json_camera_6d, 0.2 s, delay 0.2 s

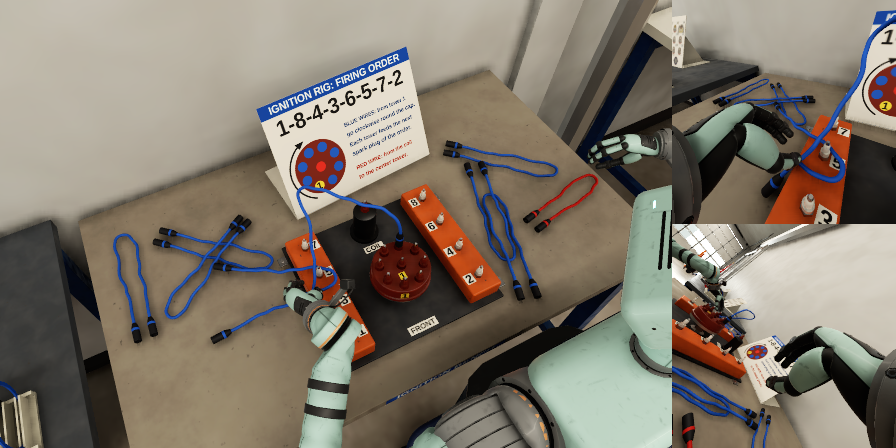R 572 -136 1089, -67 36 65, -74 -40 -54, 22, tips 13 22 105, 20 57 106, 5 57 105. L -58 136 1052, 19 -14 97, 97 18 -16, 22, tips 12 -22 104, 20 -57 105, 5 -57 105. Base. Camera 1052, -3 -56 -83
{"right": {"position": [0.572, -0.136, 1.089], "rotation": [-0.070, 0.844, -0.532, -0.742, -0.401, -0.538], "gripper": 0.022, "thumb": [0.013, 0.022, 0.105], "index": [0.020, 0.057, 0.106], "middle": [0.005, 0.057, 0.105]}, "left": {"position": [-0.058, 0.136, 1.052], "rotation": [0.150, -0.974, -0.172, 0.971, 0.178, -0.160], "gripper": 0.022, "thumb": [0.012, -0.022, 0.104], "index": [0.020, -0.057, 0.105], "middle": [0.005, -0.057, 0.105]}, "base": [0.000, 0.000, 0.000]}

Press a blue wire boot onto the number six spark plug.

{"right": {"position": [0.572, -0.137, 1.089], "rotation": [-0.070, 0.844, -0.532, -0.741, -0.401, -0.539], "gripper": 0.022, "thumb": [0.013, 0.022, 0.105], "index": [0.020, 0.056, 0.106], "middle": [0.005, 0.057, 0.105]}, "left": {"position": [-0.053, 0.133, 1.091], "rotation": [0.154, -0.976, -0.155, 0.972, 0.178, -0.153], "gripper": 0.022, "thumb": [0.012, -0.022, 0.104], "index": [0.020, -0.057, 0.105], "middle": [0.006, -0.058, 0.105]}, "base": [0.000, 0.000, 0.000]}
